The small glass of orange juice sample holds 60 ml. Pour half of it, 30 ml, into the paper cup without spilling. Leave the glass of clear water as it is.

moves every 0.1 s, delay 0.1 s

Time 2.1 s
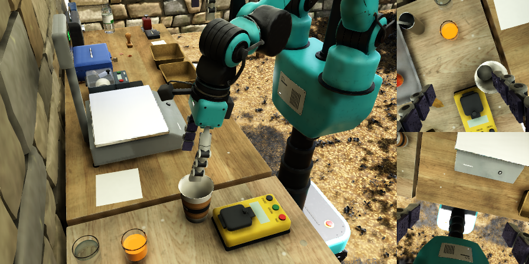C536 R502569485500600500468500595116e578496561 L494615380476597496480499598087e579513451

L449546481498503506500
L453549482498503506497
L457552484498502506500
L464551487499502505500
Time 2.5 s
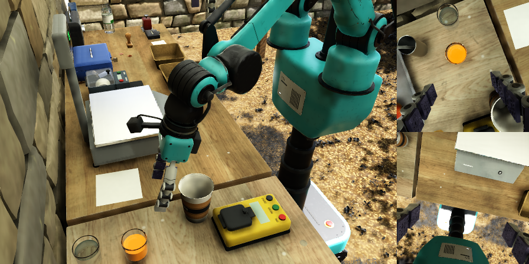C536 R502569485500600500468500595116e578496561 L477630373470595495483500599084e567528442

L472548491
L481538495
L489528498
L495516500
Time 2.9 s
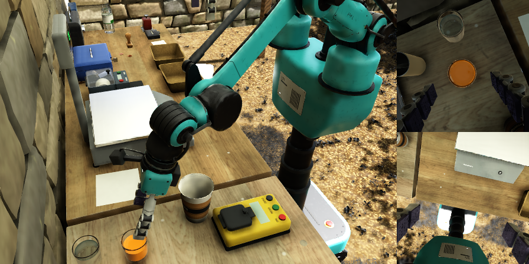C536 R502569485500600500468500595116e578496561 L467646369466594496485499599084e560543436

hold
hold
hold
hold
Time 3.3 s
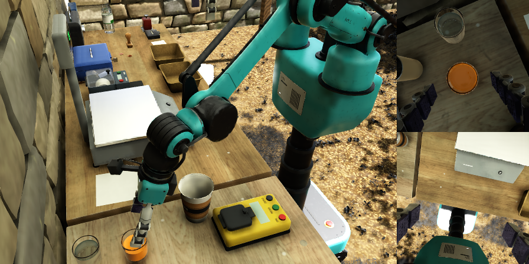C536 R502569485500600500468500595116e578496561 L465651369466594495485500599084e558547435

hold
L501498501
L501497501
L501496502
hold
L501496502
hold
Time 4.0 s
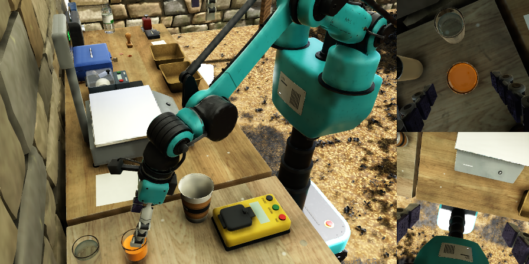C536 R502569485500600500468500595116e578496561 L465651369466594495485500599084e558546436

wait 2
L499506500
L497515500
L494531499499500500500
L492542499
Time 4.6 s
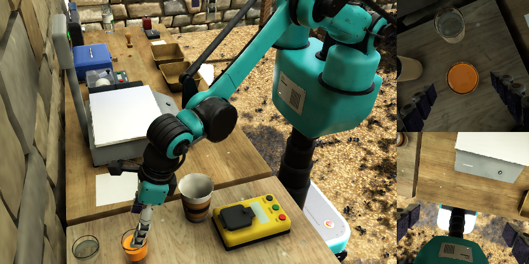C536 R502569485500600500468500595116e578496561 L465652369466594495485500599084e558548435

L491545499
L492540499
L495529500
L497518501
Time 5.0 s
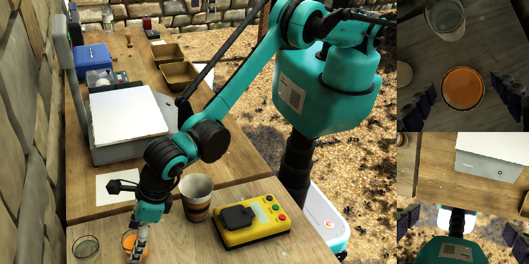C536 R502569485500600500468500595116e578496561 L462666368466594495485500599084e554559433

hold
hold
hold
L501499501500500500465
